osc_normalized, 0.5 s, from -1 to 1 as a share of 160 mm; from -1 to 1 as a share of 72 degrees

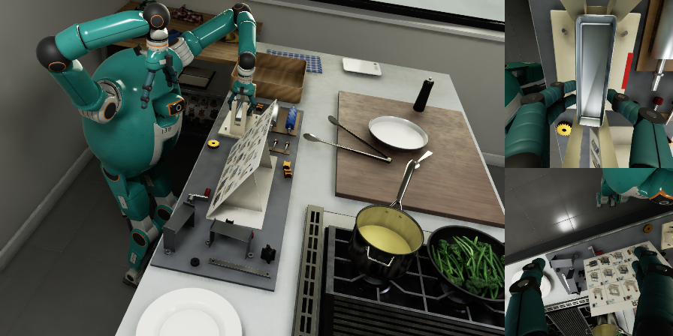R 277 -265 405, 0 0 -100, 0 100 0, 126, tips 0 -75 146, 12 74 147, -12 74 147. L 330 246 103, -3 2 -100, 98 21 -2, 39, tips 0 32 145, 12 -24 146, -12 -23 146. Base. Camera 971 -1235 1078, -27 73 -62, 90 42 10

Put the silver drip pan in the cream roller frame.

[0.000, 0.000, 0.000, 0.000, 0.000, 0.000, -1.00, 0.000, 0.000, 0.000, 0.000, 0.000, 0.000, 0.000, 0.000, 0.000, -0.009, -0.006, -0.302, 0.006, -0.034, 0.000, 0.61, 0.000, 0.000, 0.000, 0.000, 0.000, 0.000, 0.000, 0.000, 0.000, 0.000, 0.000, 0.000]
